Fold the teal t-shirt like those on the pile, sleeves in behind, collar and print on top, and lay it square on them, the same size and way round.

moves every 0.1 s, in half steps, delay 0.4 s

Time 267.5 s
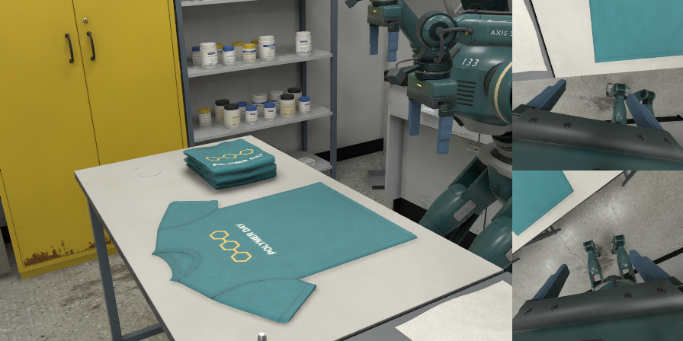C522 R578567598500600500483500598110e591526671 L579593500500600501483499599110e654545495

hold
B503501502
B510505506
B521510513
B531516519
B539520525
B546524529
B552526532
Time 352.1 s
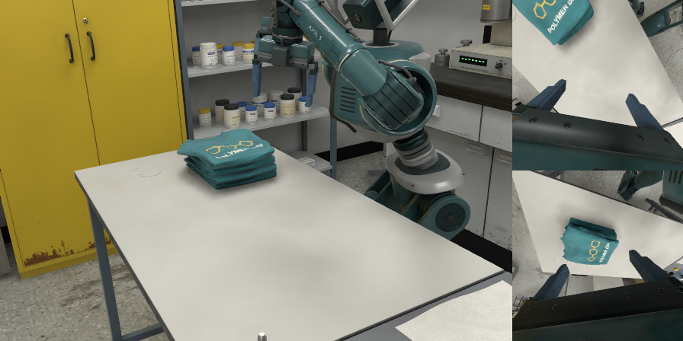C522 R508574631477591465584500446110e527545722 L510576536489599510591514462110e557566485

hold
hold
hold
hold
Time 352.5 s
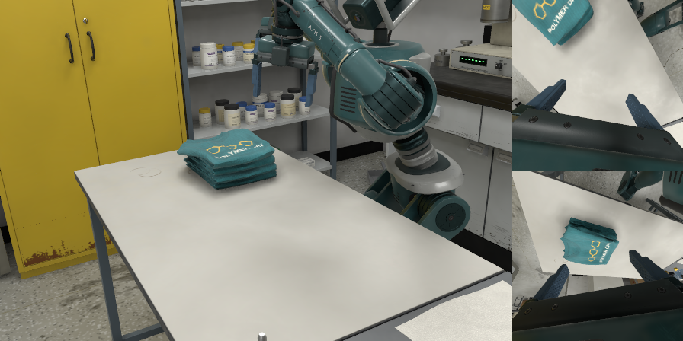C522 R508574631477591465584500446110e527545722 L510576536489599510591514462110e557566485

hold
hold
hold
hold
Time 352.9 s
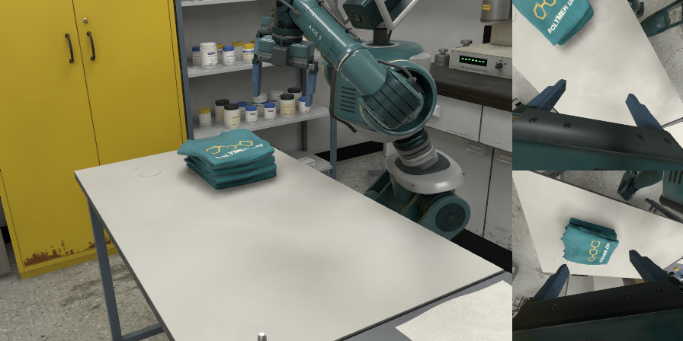C522 R508574631477591465584500446110e527545722 L510576536489599510591514462110e557566485

done
